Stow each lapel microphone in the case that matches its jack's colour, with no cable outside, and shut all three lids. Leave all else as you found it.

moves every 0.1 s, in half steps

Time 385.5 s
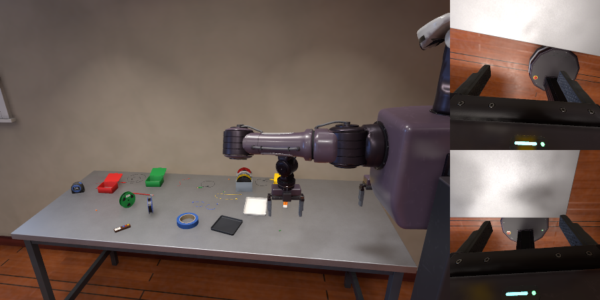C522 R650676523500600500600500493110e681647441 L555678513500600500600500493110e509580463

R501498497 L501498497
L492486506506492504500
L475466518516480511500
R503500497 L462448528524468516500
L453436536532460519500
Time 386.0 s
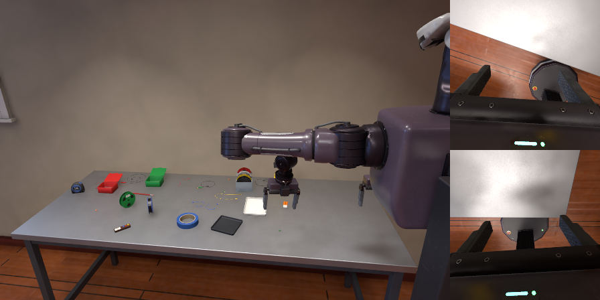C522 R650676523500600500600500493110e681647441 L549670518491599512599508511110e507578460

L447430539536458517500
L446428541540458515500
L448428540541460513500
L448426540542462510500
L451430537541464508500
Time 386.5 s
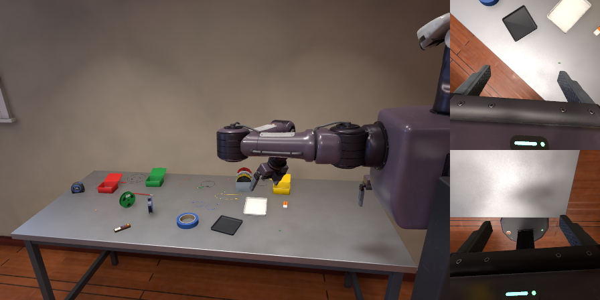C522 R650676523500600500600500493110e681647441 L534650529469586540586507551110e505576451

L459440531537470505500
L473460518526482504500
L492482506512492501500
L502494499
hold
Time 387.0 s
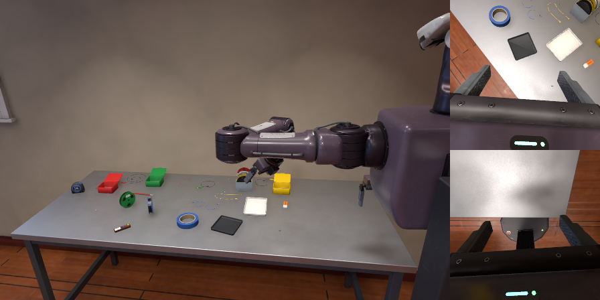C522 R650676523500600500600500493110e681647441 L529643533462579549579500562110e504575447

hold
hold
hold
L504498494
hold
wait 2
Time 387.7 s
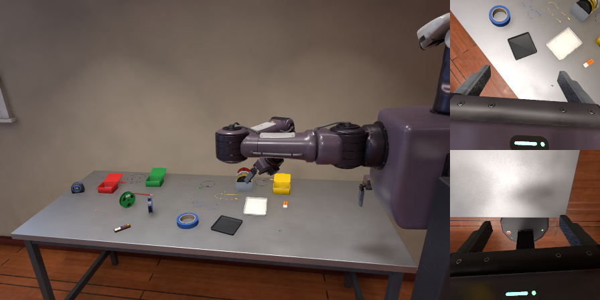C522 R650676523500600500600500493110e681647441 L529643533462579549579500562110e504575447

B500501498
B501505492
B502510484
B502516475
B503521467
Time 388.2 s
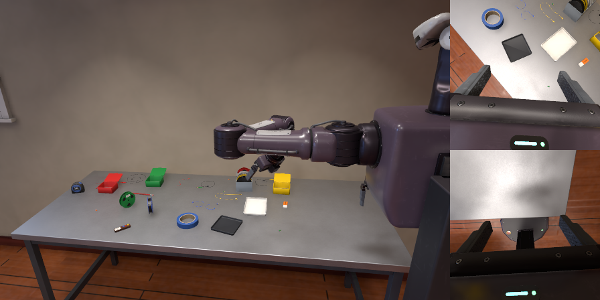C522 R652676522500600500599500487110e678647440 L531643540465579551582500557110e502575454

B504526459
B505530452
B506534445
B508538439
B508542433
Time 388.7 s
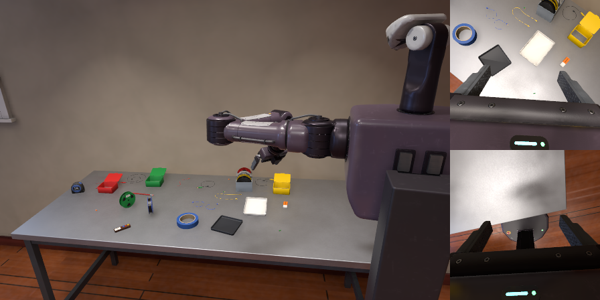C522 R656675522500600500594500467110e666647436 L541643563476579557592500539110e495575483

B509545429
B509546425
R501498497 B510548422
B510550420
B511551419
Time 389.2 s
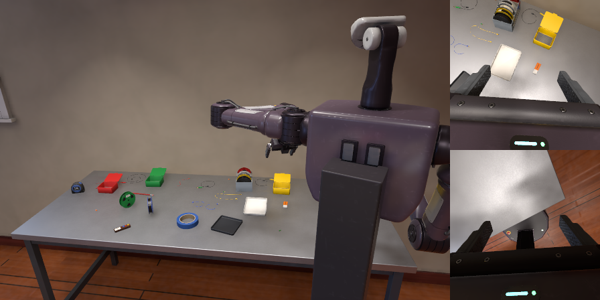C522 R661675520500600500581500441110e646647435 L564643593494579561599500510110e496575529

B511550418
B510550419
B510549421
L499496494 B510547424
B509545427
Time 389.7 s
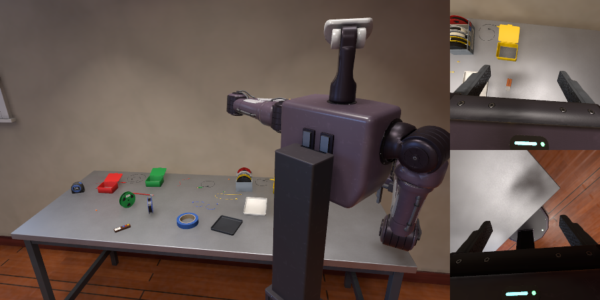C522 R666675516500600500559500420110e626647439 L595643615512579560598500480110e512575574

B508543431
B507540436
B507536442
B506532449
B505528456
